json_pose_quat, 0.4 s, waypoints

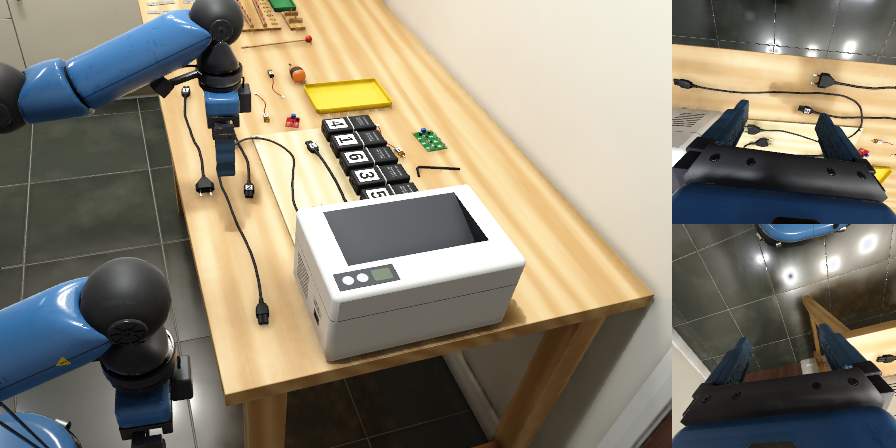R 465 -198 102, 0 0 -100, 0 100 0, 94. L 580 267 152, 0 0 -100, 0 100 0, 94. Camera 534 -569 739, 22 71 -66, 97 -22 8
{"right": {"position": [0.465, -0.198, 0.102], "rotation": [0.000, 0.000, -1.000, 0.000], "gripper": 0.094}, "left": {"position": [0.580, 0.267, 0.152], "rotation": [0.000, 0.000, -1.000, 0.000], "gripper": 0.094}}

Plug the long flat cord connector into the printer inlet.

{"left": {"position": [0.582, 0.245, 0.146], "rotation": [-0.012, -0.049, -0.999, 0.001], "gripper": 0.054}}
